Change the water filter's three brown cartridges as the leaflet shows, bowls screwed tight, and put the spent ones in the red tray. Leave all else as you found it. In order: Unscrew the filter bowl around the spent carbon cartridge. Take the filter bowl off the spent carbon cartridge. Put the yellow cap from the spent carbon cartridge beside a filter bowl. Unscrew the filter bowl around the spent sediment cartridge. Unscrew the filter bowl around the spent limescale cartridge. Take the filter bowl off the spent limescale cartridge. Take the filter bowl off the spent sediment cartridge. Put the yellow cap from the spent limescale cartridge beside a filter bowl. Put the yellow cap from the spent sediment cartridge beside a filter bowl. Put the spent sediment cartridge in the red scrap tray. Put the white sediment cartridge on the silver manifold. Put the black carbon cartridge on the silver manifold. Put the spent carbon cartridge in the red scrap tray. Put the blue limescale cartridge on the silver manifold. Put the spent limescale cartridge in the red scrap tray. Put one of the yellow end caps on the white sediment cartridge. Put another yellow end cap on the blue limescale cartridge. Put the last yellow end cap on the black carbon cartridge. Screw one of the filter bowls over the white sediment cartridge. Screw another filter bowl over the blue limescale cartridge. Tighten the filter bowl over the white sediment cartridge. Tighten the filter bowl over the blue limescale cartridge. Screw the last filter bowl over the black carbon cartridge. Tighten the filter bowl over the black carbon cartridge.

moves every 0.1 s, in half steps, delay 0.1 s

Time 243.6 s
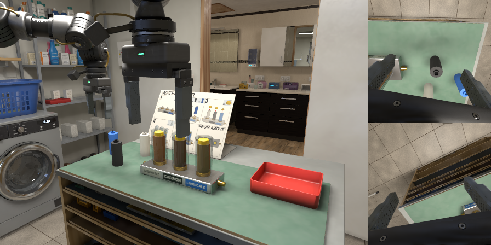C513 R484526345500600500429500570110e471460284 L421544458500600500429500570110e362472434

hold
R500496500 L500496500
R500486500e500488500 L500488500e500488500
R500474500e500474500 L500474500e499474502
R498462499e500462500 L498460499e499460502
R498454499e498456501 L498452499e501456498
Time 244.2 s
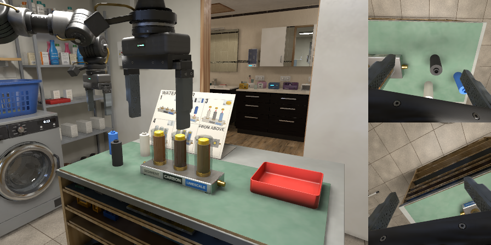C513 R484521345500600500429500570110e471455284 L421539458500600500429500570110e362467434

R498446499e493450502 L500446500e502452494
R500450500e496454501 L500452500e501454496
R500456500e500458500 L500456500e500456500
R500458500e502458501 L500458500e499458502
R500458500e500456500 L500456500e500456500
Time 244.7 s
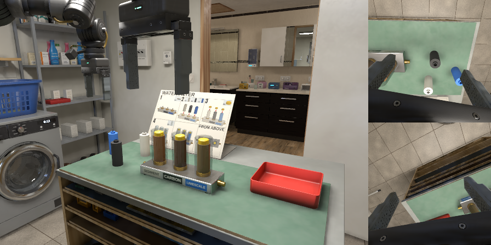C513 R484509345500600500429500570110e470443284 L421527458500600500429500570110e362455433

R500456500e500456500 L500456500e500456500
R500454500e500456500 L498454499e501456498
R500454500e500456500 L498456499e500456500
R500458500e500458500 L500458500e499456502
R498460499e501458498 L500458500e499458502
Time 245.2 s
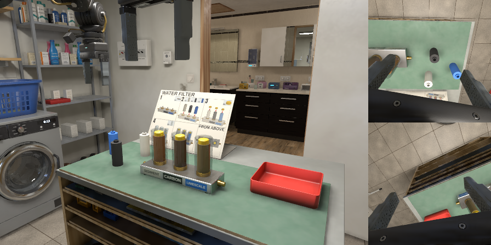C513 R484497345500600500429500570110e470431284 L421515458500600500429500570110e362444433

R500458500e500458500 L500456500e500458500
R500458500e500458500 L500458500e500458500
R500460500e502460501 L500460500e499458502
R498466499e507462498 L500466500e498460506
R500478500e507474498 L500480500e498472508
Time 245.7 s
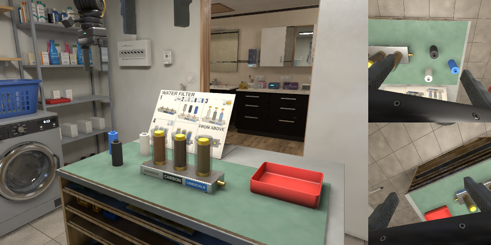C513 R484487345500600500429500570110e470420284 L421504458500600500429500570110e362433434

L500492500
hold
hold
hold
hold
B501500499
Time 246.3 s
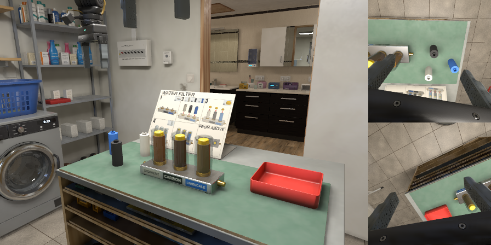C513 R484486345500600500429500570110e471419284 L421504458500600500429500570110e362431434

B507500493
R500500500 B518500483
B531499470
R512504503 L512504503 B543498459
B551498452
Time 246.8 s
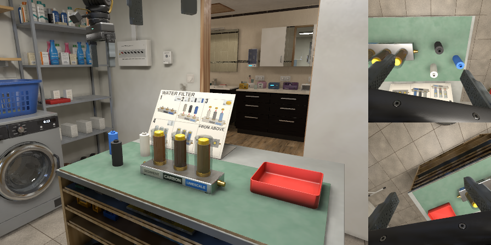C513 R490485342500600500433500574110e476419282 L436503459501600500433500574110e380431441

B558497447
R501500498 L502500499 B563497441
B565496439
B563496440
B558497445
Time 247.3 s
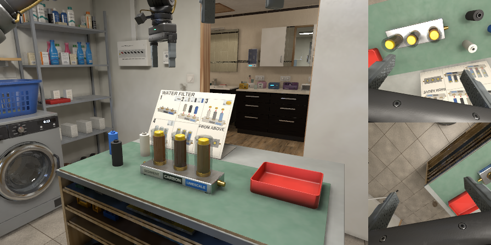C513 R518485332500600500450500587110e490419276 L489503458500600500450500587110e431431452

B552498453
B545498459
R492496500 B534499467
R492496500 L492496500 B522499479
hold
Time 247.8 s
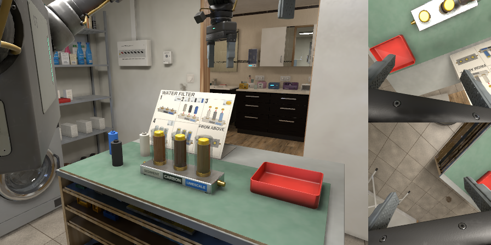C513 R537486321499600500464500593110e499419271 L528504450500600500464500593110e464431453

R491496502 L489496503 B501500507
B499500522
B500500538
R502500507 L500502506 B500500552
R506502508 L504504507 B500500563
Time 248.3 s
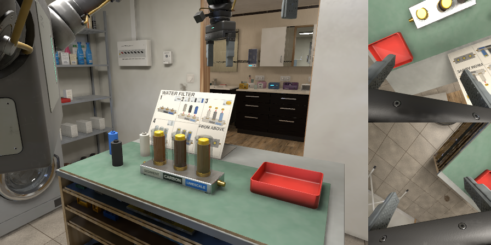C513 R539485331500600500458500591110e507419281 L520503459500600500458500591110e454431459

B500500570
B500500572
B500500571
B500500565
B500500556
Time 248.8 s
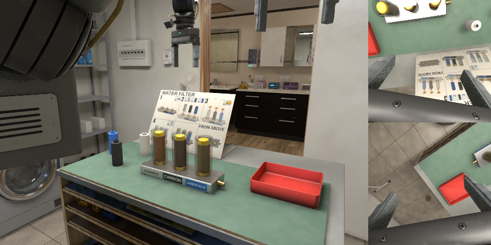C513 R540485368500600500436500577110e522419310 L489503487500600500436500577110e425431469

B500500545
R503502497 B500500530
L501498496 B500500514
R500500494 L504498495
hold
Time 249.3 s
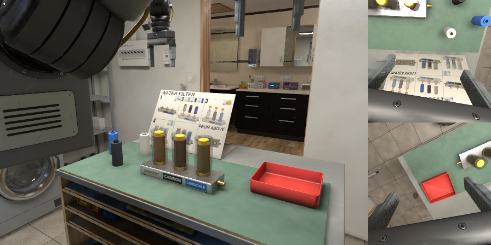C513 R537486384500600500427500569110e526419322 L473504496500600500427500569110e414431471

R503500497
hold
hold
hold
hold
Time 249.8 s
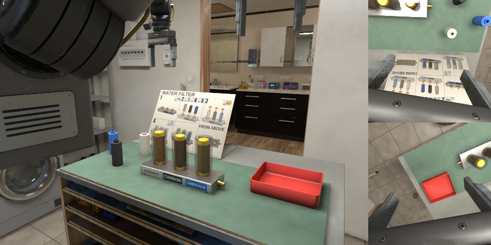C513 R538486383500600500427500569110e526419322 L474504495500600500427500569110e415431470

hold
hold
hold
hold
R501496496
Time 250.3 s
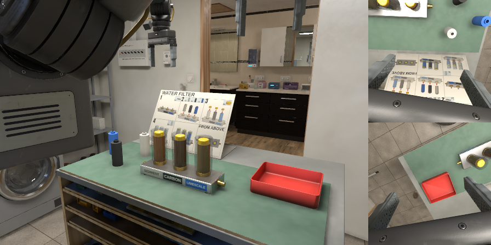C513 R538486383500600500427500569110e526419322 L474503495500600500428500569110e415431470

R503492488502502501500
R506488477504506499500
R509486467506506500500e495498457
R512482458508508500500e491498444
R511480451510510503500e489500435
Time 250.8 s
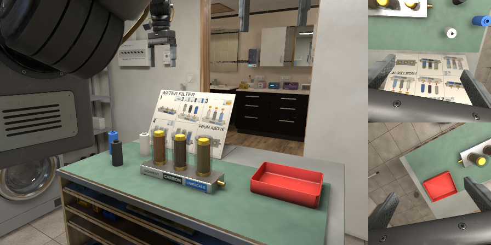C513 R540483378500600503430497571110e525419313 L474503495500600500427500569110e415431470

R511478443512510503500e490506423
R509480438514510504500e488512414
R506482433517510507500e488518408
R503488430519510507500e487528403
R499492429520510510500e486538399
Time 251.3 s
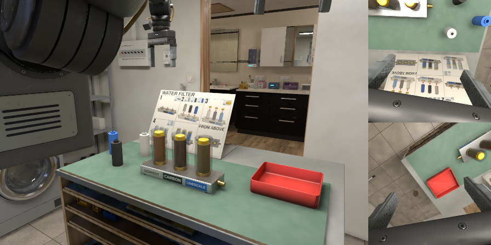C513 R542478362497599517437485576110e522423290 L474503495500600500427500569110e415431470

R494500432522508510500e488550401
R490506439523504513500e490560406
R483514448525500513500e496572410
R476520458525496515500e499580419
R471524469527492516500e504590431
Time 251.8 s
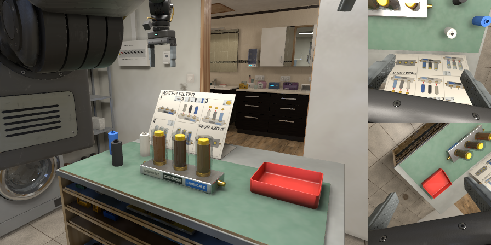C513 R539480346488592538443462573110e520440265 L474503495500600500427500569110e415431470

R466526480527488516500e511598443
R463526492527484516500e517600459
R460526503525480515500e524600473
R455524515525476513500e530600490
R450520524524472511500e536594506
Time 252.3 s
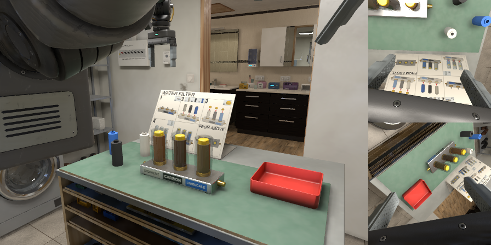C513 R530487343469577556441438552110e526467255 L474503495500600500428500569110e415431470

R446516529523468508500e540586519
R445512533521466508500e545576533
R443506534517464505500e546564544
R442504532516462500500
R444500530513464497500
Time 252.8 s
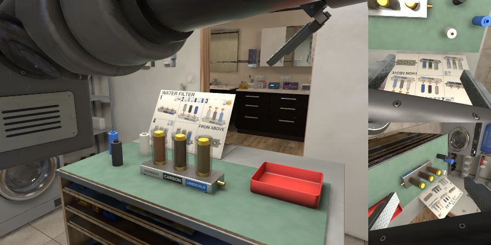C513 R515490351447564557434427521110e537486264 L474503495500600500427500569110e415431470

R445500528511464497500e545532564
R448498525510466494500e539520562
R451498520508468494500e532510557
R454496516506470493500e527504559
R461496512504474493500e525496552
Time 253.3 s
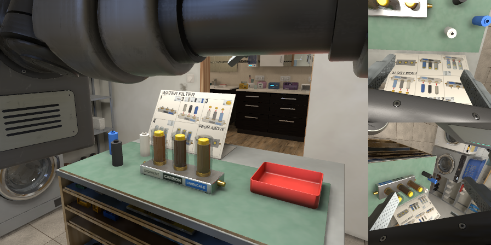C513 R502490358435562544429430493110e547491280 L474504495500600500427500569110e415431470

R466498509504478493500
R471500507504482493500
R478500504502486494500
R485498502501490496500e509494521
R489500501501494496500e504492507
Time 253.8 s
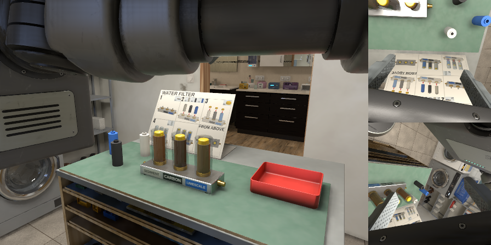C513 R494489360432565534427435478110e551490290 L474503495500600500427500569110e415431470

R496500501501496498500
R498500499
hold
hold
R500500500500500500462 L500500500500504500462
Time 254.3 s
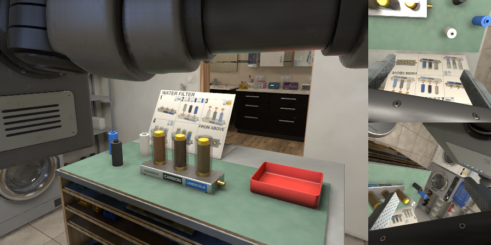C513 R493489360432566532427436476110e552489291 L474503495500600500427500569110e415431470

R503506505497502497500 L501504496500522500500
R508512510493504494500e504484509 L503508490500548500500
R514520518492504492500e503480518 L506514485500578500500
R516528525489506489500e508474523 L508518479500600500500
R521536531487508488500e508476531 L510522472500612500500e498498499
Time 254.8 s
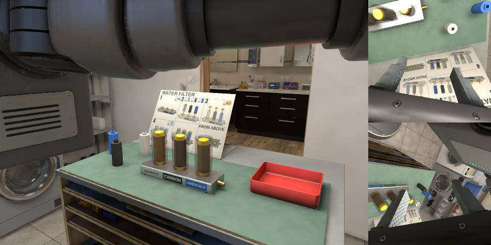C513 R495493363436570530424438481072e553486295 L475506493500600500462500592072e414430469

R524540534487508488500e508476533 L511528468500616500500e502508507
R525542536487508488500e508478533 L511532468500614500500e504516509
R525540538487508486500e506474531 L513530468500612500500e506514508
R523540535489508487500e504472530 L511530466500614500500e507510504
R524538534489508487500e502470530 L512530464500616500500e511504497
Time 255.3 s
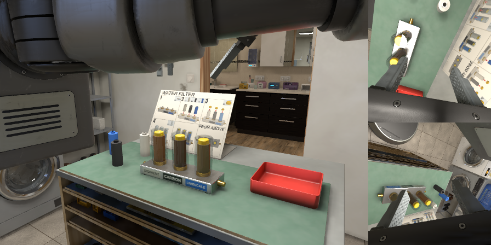C513 R502503372446580525416445494072e554479303 L478513485500600500560500580072e416432470

R524538534489510487500e502472530 L512528464498614499500e511506497
R526540534488510484500e501472534 L512530464498614499500e512504493
R526540534490510485500e502476538 L513530468500612500500e514508495
R525540536489508487500e502478540 L513530466500614500500e517508492
R523540535489510487500e501478542 L513530466500614500500e516510494
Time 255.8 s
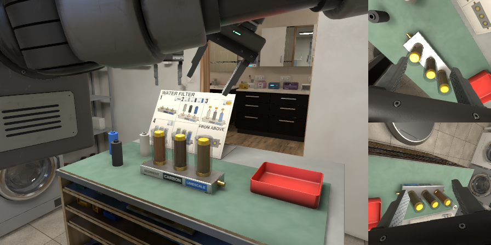C513 R508514381458588520410456506072e555473312 L481521476500600500599500489072e420434469

R523540535490510485500e499478543 L511530466500616500500e517508492
R523538535490510485500e499476543 L512530464500616500500e518506488
R524538534489510487500e496476545 L512530464500614500500e517510490
R526538534492510485500e494478544 L513530466498614499500e519510491
R525538536492510485500e494478546 L513530466498614499500e519512493
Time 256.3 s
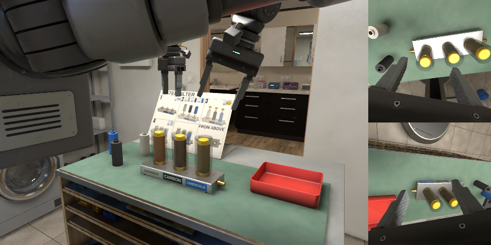C513 R514524390470594514407468518072e554467324 L485529466500600500541500409072e425436466

R525538536492510485500e491476549 L511532466500614500500e520512489
R523538535492508485500e491478549 L511530466501614498500e520514489
R524538534492508485500e488478551 L513528466500614500500e521508483
R524538534492510485500e485478554 L511530466500614500500e523514485
R526538534492512485500e483478553 L512532464500614500500e522516487
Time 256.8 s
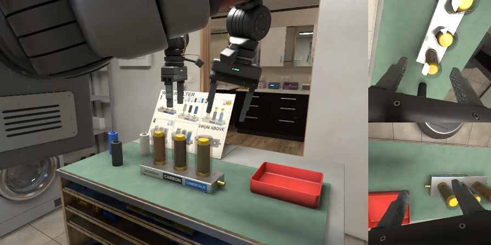C513 R521535399483598507405482527072e551461337 L488537458500600500442500418072e431439462

R526538534492510483500e483480555 L511530466498616499500e522518489
R522534533494510484500e481480555 L512524470498616499500e519516491
R519528528494510486500e478480550 L508520477500608500500e517512490
R515522521495508488500e480482542 L505516481500592500500
R511514513496504491500e486488529 L504510486500566500500
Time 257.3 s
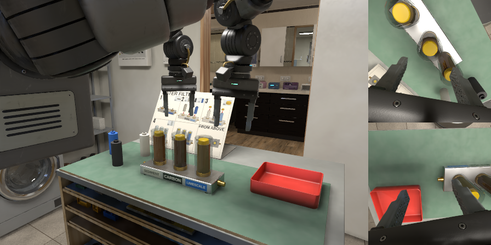C513 R527544407497600501407497537072e546456351 L491544450500600500400500506072e435443459

R505506505e492494514 L502504492500536500500
R502502501501502498500 L501502498
hold
hold
L500526500
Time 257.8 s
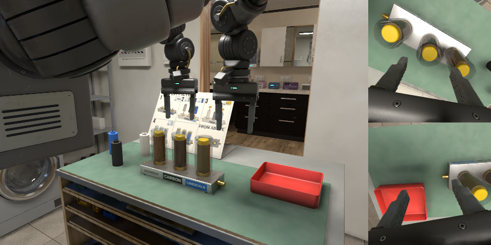C513 R528545408500600501408500538072e545456353 L491545449500600500404500529072e436442458

L500556500
L500586500e524570525
L500598500e524582527
L500590500
L500566500e516556511
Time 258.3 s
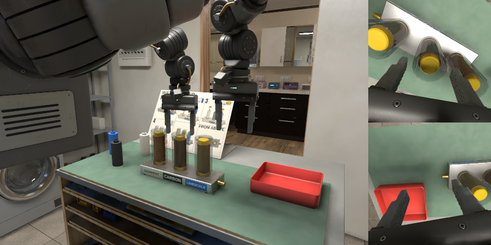C513 R528545408500600501408500538072e545456353 L491563448499600500404499528072e442458462

L498532499e506532510
L498510499
hold
L500500500500500500475
hold
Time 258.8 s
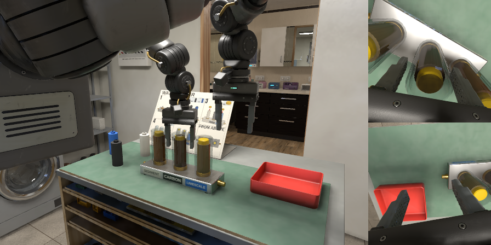C513 R528545408500600501408500538072e545456353 L491570449500600500404500528072e443463463

hold
hold
hold
hold
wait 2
L500498500501454498500
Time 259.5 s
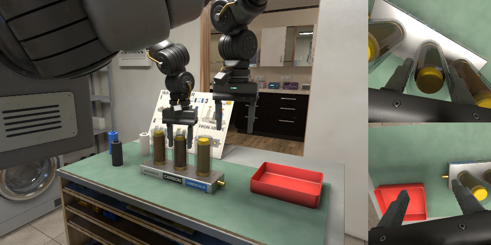C513 R528545408500600501408500538072e545456353 L491570449500600500404500528056e443463463

L500498500500408500500
L500498500500386500500
L500498500500384500500
L500498500500384500500
L500498500500384500500
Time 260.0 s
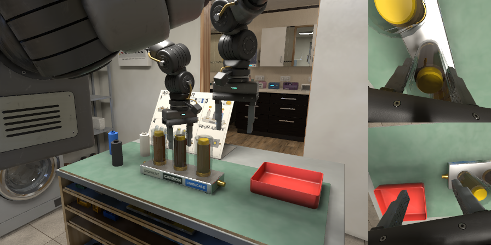C513 R528545408500600501408500538072e545456353 L491570448500600500421500439056e441470468

L502498501500386500500
L502498501500386500500
L502498501500384500500
L502498501500384500500e498522508
L502498501500384500500e499510504
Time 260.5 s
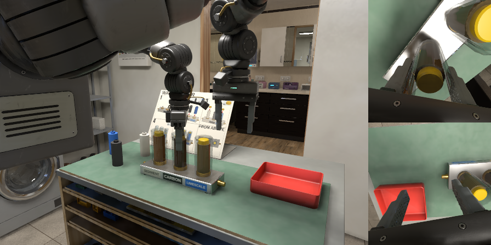C513 R528545408500600501408500538072e545456353 L491570448500600500513500401056e440477472

L501498502500386500500e500500500
R500500500 L501498502500386500500e501494498
L501498502500386500500
L501498502500386500500e500500500
L501498502500384500500e504494495
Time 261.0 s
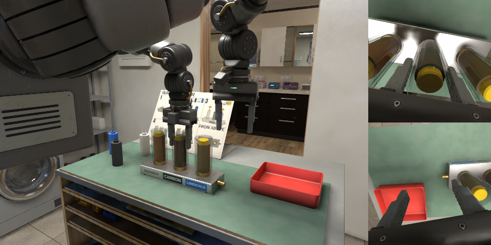C513 R528545408500600501408500538072e545456353 L491570448500600500592500461056e440478472

L499498502500384500500e501492498
L499498502500386500500e500500500
L499498502500386500500e500500500
L499498502500386500500e501494498
L499498502500384500500e500500500
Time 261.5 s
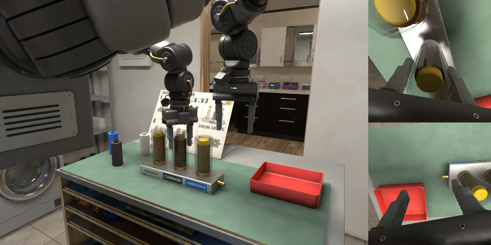C513 R528545408500600501408500538072e545456353 L491569448500600500580500560056e440477472

L499498502500386500500e500500500
L499498502500386500500e500500500
L499498502500386500500e501494498
L499498502500384500500e500500500
L499498502500392500512
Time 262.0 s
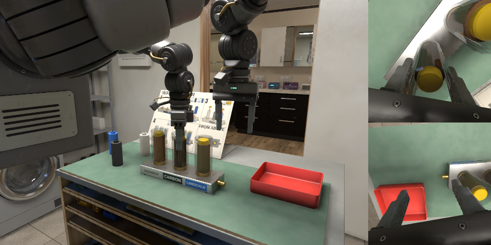C513 R528545408500600501408500538072e545456353 L491569448500600500488500599056e440477472

L499498502500434500500
L498500499500482500500
L499502498500544500500
L499500498500590500500e502474492
L501498498500612500500
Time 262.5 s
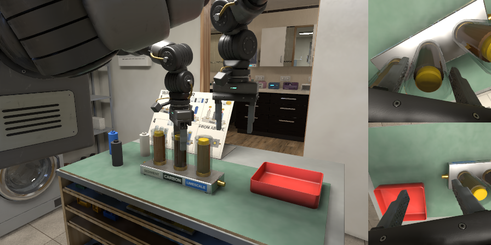C513 R528545409500600501408500538072e545456353 L491569449500600500491500600068e440477472

L500498500500614500500
L500500500500614500500
L500500500500616500500e504470486
L500500500500614500500
L498498499500614500500
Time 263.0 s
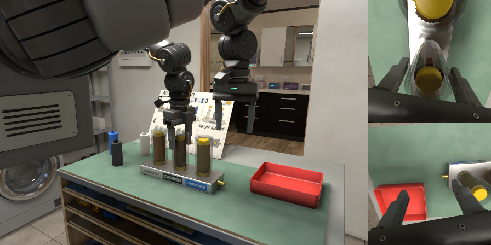C513 R528545409500600501408500538072e545456353 L491569449500600500581500558068e441470468

L498498499500616500500e505468481
L500500500500616500500
L500500500500614500500e505488489
L500500500500614500500e499502502
L500500500500614500500e499502502
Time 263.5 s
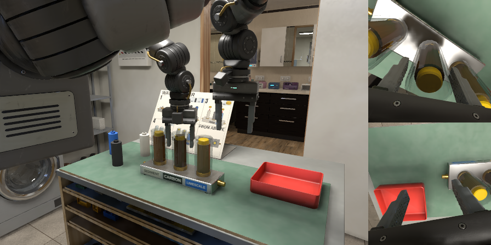C513 R528545408500600501408500538072e545456353 L491569448500600500591500459068e442465465

L500500500500616500500e500500500
L500498500500616500500e500500500
L500498500500614500500
L500500500500616500500e500500500
L498500499500614500500e498506506
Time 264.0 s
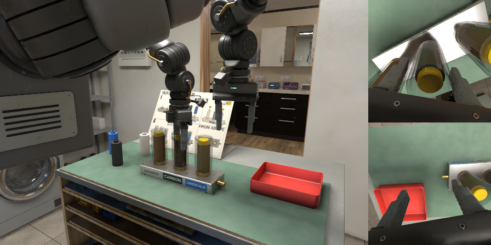C513 R528545408500600501408500538072e545456353 L492569449500600500510500401068e442464465

L498500499500614500500e499502502
L500500500500616500500e501498498
L500500500500614500500e501498498
L500500500500614500500e500500500
L500498500500614500500e499504504
